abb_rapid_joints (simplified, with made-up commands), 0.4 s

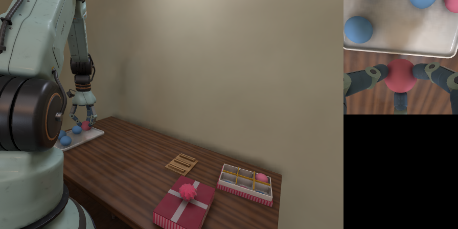R joints -48 32 103 -9 39 75, 318 375 102, 0 2 -100, 94 -35 0, 34, tips 0 -26 146, 22 12 146, -21 12 146. Torso joints 260. Base. Camera -124 -356 435, 80 50 -33, 55 -83 7
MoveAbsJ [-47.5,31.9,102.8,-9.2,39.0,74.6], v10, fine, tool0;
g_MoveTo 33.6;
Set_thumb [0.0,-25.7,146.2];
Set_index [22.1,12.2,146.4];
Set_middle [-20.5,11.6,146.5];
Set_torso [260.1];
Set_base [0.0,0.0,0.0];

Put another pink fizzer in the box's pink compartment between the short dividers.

MoveAbsJ [-37.1,25.3,113.8,-9.2,33.9,62.6], v300, fine, tool0;
g_MoveTo 18.8;
Set_thumb [0.0,-17.2,143.1];
Set_index [10.7,5.9,141.8];
Set_middle [-8.7,4.9,141.7];
Set_base [-0.1,0.0,0.0];
